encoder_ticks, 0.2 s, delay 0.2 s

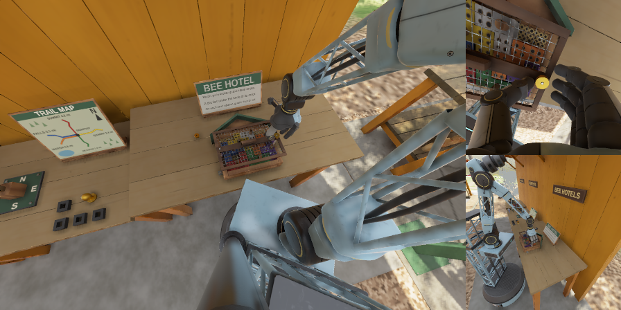R joints -33 5 -8 138 -3 35 65, 433 161 143, 4 -3 -100, 78 -62 5, 35, tips 0 -30 176, 30 29 178, 0 28 178, -30 28 178. Torso joints 451. Base. Camera -3 224 759, 39 14 -91, 34 -94 0
1678,2109,1958,3619,2017,2447,2790,35,0,-30,176,30,29,178,0,28,178,-30,28,178,451,0,0,2048

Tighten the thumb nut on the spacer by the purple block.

1677,2109,1958,3620,2015,2446,2792,23,0,-24,176,30,21,178,0,22,178,-30,21,178,451,0,0,2048
